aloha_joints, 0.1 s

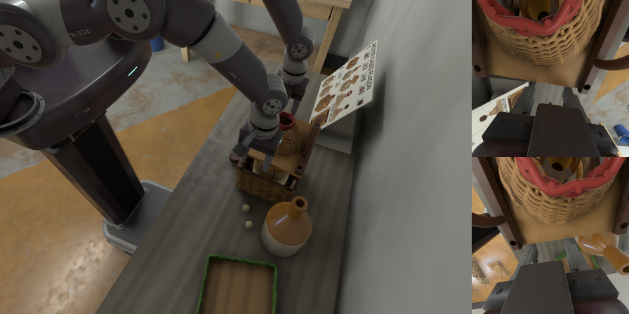R joints -25 66 -3 73 -1 46 -60, 527 31 225, -2 -2 -100, 100 -7 -1, 55. L joints 8 54 11 76 -1 38 -101, 543 258 226, 0 1 -100, -100 7 0, 54. Torso joints 891. Base. Camera 603 -359 766, -19 56 -80, 93 38 4
[0.135, 0.951, 0.187, 1.331, -0.019, 0.665, -1.765, 0.58, -0.445, 1.160, -0.061, 1.266, -0.014, 0.795, -1.047, 0.58, 0.891, 0.000, 0.000, 0.000]

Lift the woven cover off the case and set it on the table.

[0.121, 0.890, 0.191, 1.379, 0.003, 0.680, -1.775, 0.58, -0.440, 1.093, -0.055, 1.324, 0.001, 0.790, -1.073, 0.58, 0.891, 0.000, 0.000, 0.000]
